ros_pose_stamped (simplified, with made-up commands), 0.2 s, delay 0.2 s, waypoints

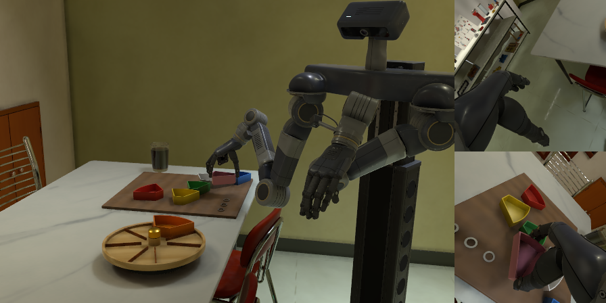R 147 -521 97, 0 0 -100, 68 -73 0, 84, tips 15 -2 125, 24 97 126, 6 97 125, -10 42 56, -22 42 51. L 493 144 243, 0 0 -100, -100 -1 0, 96, tips 15 12 123, 21 -106 124, 4 -106 125, -12 -107 122, -28 -104 102. Base. Camera 1372 729 627, -68 -69 -25, -71 70 1
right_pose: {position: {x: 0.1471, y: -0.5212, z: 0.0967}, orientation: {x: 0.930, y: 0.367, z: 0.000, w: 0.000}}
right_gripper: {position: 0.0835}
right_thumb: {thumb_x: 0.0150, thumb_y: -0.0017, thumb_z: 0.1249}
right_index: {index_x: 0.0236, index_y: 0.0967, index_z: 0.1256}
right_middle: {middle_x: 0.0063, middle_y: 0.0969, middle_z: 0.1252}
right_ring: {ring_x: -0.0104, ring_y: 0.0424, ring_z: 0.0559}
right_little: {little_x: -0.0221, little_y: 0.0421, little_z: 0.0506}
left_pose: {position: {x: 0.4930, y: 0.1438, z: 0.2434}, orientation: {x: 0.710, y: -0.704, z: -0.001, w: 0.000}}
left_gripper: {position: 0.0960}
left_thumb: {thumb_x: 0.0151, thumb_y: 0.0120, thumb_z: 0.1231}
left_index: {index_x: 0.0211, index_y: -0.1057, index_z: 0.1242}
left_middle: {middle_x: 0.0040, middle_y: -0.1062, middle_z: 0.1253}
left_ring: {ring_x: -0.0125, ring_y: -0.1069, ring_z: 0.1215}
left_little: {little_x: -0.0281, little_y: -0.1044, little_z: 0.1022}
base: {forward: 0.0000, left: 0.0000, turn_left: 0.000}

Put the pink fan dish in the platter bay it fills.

right_pose: {position: {x: 0.2147, y: -0.5005, z: 0.1260}, orientation: {x: 0.955, y: 0.297, z: 0.000, w: 0.003}}
right_gripper: {position: 0.0693}
right_thumb: {thumb_x: 0.0158, thumb_y: 0.0135, thumb_z: 0.1260}
right_index: {index_x: 0.0235, index_y: 0.0883, index_z: 0.1266}
right_middle: {middle_x: 0.0063, middle_y: 0.0890, middle_z: 0.1252}
right_ring: {ring_x: -0.0106, ring_y: 0.0426, ring_z: 0.0558}
right_little: {little_x: -0.0213, little_y: 0.0411, little_z: 0.0513}
left_pose: {position: {x: 0.4934, y: 0.1444, z: 0.2430}, orientation: {x: 0.707, y: -0.707, z: -0.001, w: 0.001}}
base: {forward: 0.0003, left: 0.0003, turn_left: 0.001}
